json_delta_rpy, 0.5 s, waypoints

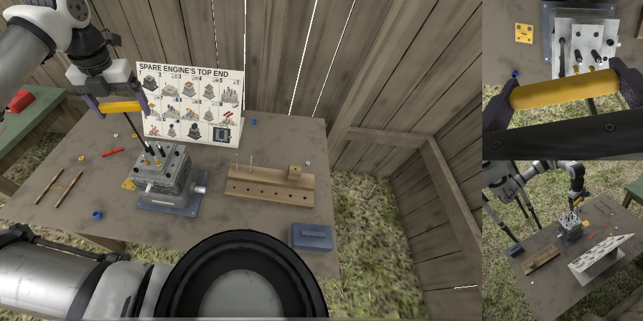R 648 290 344, 1 -1 -100, 10 -100 1, 99. Base. Head 0 54. Camera 243 0 694, 59 0 -81, 0 -100 0

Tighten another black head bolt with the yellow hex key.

{"arm": {"position": {"x": -0.2, "y": 0.9, "z": 13.2}, "rotation": {"roll": 0.2, "pitch": 0.7, "yaw": 24.8}, "grip": 0.81}, "base": {"forward": 0.0, "left": 0.2, "turn_left": 0.0}}
